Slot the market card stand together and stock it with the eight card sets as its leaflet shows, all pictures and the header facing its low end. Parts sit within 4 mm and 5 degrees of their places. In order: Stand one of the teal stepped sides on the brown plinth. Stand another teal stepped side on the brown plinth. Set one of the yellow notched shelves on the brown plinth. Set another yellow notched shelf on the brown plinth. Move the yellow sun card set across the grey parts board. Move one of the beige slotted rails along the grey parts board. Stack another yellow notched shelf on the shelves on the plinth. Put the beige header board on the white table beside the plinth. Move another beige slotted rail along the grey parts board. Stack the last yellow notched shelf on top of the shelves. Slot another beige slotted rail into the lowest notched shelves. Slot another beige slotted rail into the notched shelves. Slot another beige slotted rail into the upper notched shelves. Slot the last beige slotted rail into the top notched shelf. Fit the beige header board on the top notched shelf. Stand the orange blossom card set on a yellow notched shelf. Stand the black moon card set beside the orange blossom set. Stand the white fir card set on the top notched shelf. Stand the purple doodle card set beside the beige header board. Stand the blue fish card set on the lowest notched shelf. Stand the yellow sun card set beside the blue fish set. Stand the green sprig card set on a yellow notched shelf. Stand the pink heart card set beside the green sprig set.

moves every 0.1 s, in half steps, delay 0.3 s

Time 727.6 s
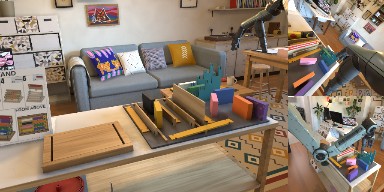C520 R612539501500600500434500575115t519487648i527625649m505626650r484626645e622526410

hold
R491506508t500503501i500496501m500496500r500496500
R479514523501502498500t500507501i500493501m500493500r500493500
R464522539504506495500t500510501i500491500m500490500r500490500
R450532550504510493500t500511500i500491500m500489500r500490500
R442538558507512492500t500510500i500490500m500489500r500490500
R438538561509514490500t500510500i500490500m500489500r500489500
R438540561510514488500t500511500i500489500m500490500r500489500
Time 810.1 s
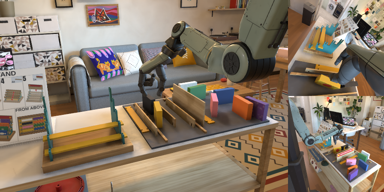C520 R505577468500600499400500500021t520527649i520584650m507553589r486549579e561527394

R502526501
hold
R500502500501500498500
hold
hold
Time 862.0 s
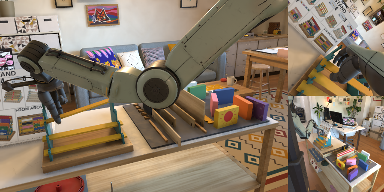C520 R418580428516599506463500593034t520530649i531583650m508582650r487549580e506537375

Ri500496500m500495500
Ri500496500m500498500
Ri500496500m500500499
Rt500500501i500495500
Rt500503500i500499500m500497499
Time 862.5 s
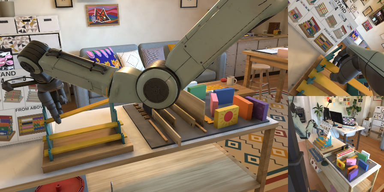C520 R418580428516599507463500593029t519529648i531578650m508577650r487549580e506537375

Rt501509499i499497499m500494499r500500498
Rt501515497i499495498m500492498r500500496
Rt501516496i499494497
Rt501517496i499492498m499491497r500500496
Rt501516496r500500497
Rr500500497
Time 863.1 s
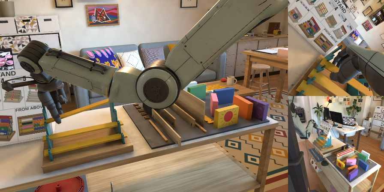C520 R418580428516599507463500593026t520530649i531576650m508575650r487549577e506537375

Rr500501497
hold
R500500500499502502500r500501497
R502500501498502508500
R504500501496500513500r500501497
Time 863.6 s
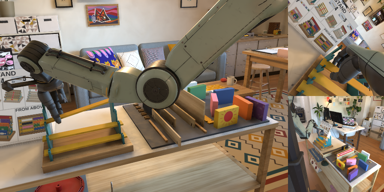C520 R418580428516599507462500593025t519531649i531575650m508575650r487549572e506537375

R504500501496500515500
R504498501494500513500
R502498501496500507500
R500496500499500504500
R500494500499500504500
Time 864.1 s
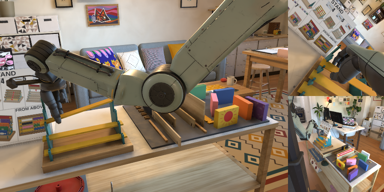C520 R418580428506600504463499593025t519531649i531575650m508575650r486551568e511541376

hold
R500496500
R500496500499500502500
hold
hold
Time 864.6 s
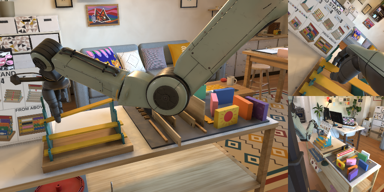C520 R418579428503600502463499593025t519530649i531575650m508575650r486551568e512542376

R500496500499500502500
hold
R502496501498500501500
R502494501497500503500
R500494500
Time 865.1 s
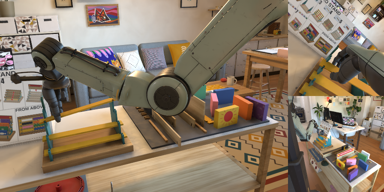C520 R418578428501600502463499593025t519530649i530575650m508575650r486551568e512542376

R500494500499500502500
hold
hold
hold
R500496500499500502500
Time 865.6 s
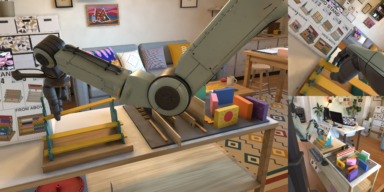C520 R418577428500600500463500593025t519530649i531575650m508575650r486551568e513543376

R500490500
R500486500
R501484498
R501484498501500498500
R501482496502500494500
R500484494502500494500
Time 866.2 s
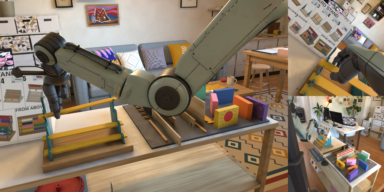C520 R418575428499600500463499593025t519530649i531575650m508575650r486551568e512543377

R500486492502500494500
R500490492504500495500
R502494492504500495500
R502498494
hold
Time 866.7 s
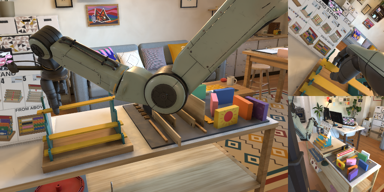C520 R418570426503600502463500593025t519531649i530575650m508575650r486551568e510541376

hold
hold
hold
hold
R504500501501500504500
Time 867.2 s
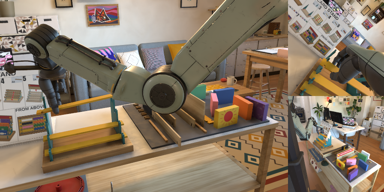C520 R418570426505600503463499593025t519531649i530575650m508575650r486551568e510541375

R508500500502500509500
R508500500501500511500
R506498500501500511500
hold
hold
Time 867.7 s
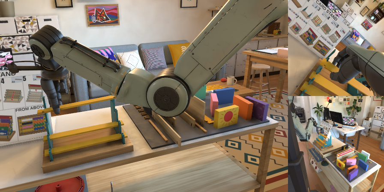C520 R419570426499600504463496593025t519531649i530575650m508575650r486551568e513543375

hold
hold
R502498501
hold
hold
hold
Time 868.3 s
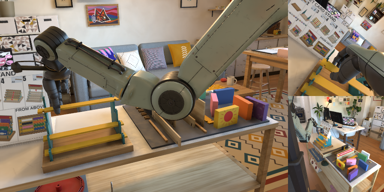C520 R420570426497600504463495593025t519531649i530575650m508575650r486551568e514544374

R500506500502500501500
R499512502
R499514502
R499512504
R498510506
